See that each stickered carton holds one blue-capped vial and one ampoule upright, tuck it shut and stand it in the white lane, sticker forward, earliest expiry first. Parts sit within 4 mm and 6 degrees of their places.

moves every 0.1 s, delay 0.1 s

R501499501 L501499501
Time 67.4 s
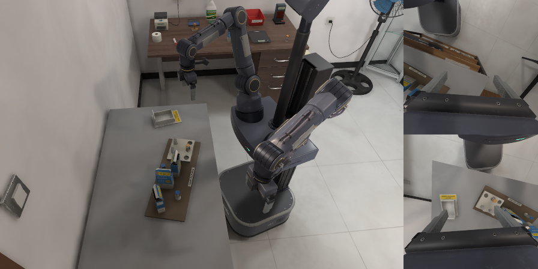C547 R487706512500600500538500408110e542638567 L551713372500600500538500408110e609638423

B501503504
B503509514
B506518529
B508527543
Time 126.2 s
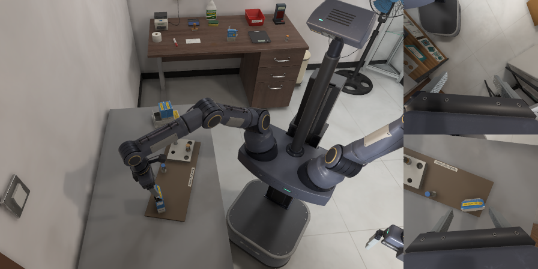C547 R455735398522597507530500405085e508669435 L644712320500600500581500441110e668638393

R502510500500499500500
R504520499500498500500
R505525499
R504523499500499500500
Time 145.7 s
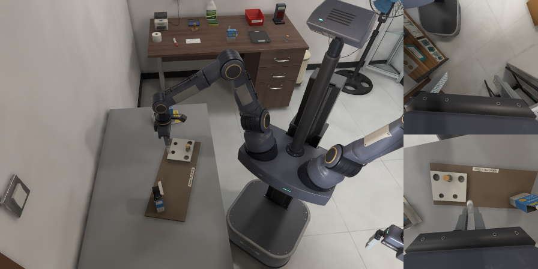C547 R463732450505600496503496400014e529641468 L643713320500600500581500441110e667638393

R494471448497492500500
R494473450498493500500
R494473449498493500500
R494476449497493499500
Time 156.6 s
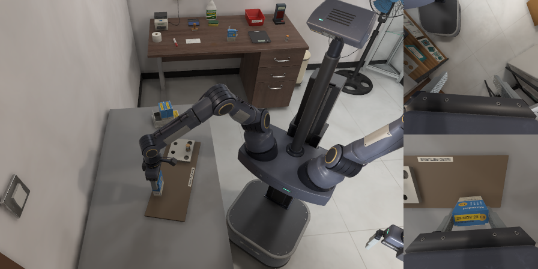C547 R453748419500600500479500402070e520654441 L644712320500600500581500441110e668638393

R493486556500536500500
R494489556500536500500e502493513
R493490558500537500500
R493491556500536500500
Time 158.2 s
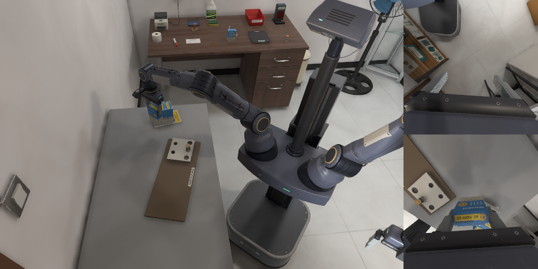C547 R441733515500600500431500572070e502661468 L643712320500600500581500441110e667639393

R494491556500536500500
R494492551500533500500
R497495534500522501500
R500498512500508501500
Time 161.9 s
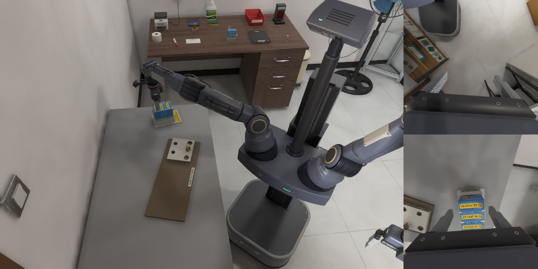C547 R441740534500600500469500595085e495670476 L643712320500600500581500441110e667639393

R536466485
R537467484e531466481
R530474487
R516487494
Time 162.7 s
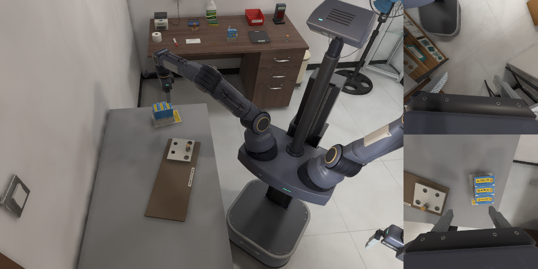C547 R457725526500600500469500595085e508655468 L643712320500600500581500441110e667639393

hold
hold
hold
hold
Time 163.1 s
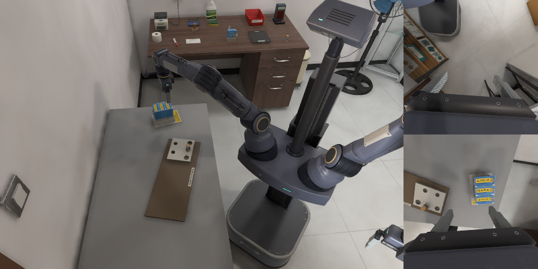C547 R457725526500600500469500595085e508655468 L643712320500600500581500441110e667639393

hold
hold
hold
hold
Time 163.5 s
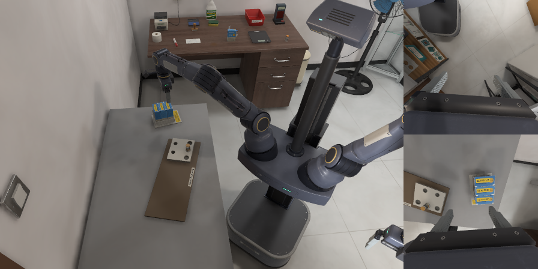C547 R457725526500600500469500595085e508655468 L643712320500600500581500441110e667639393

done
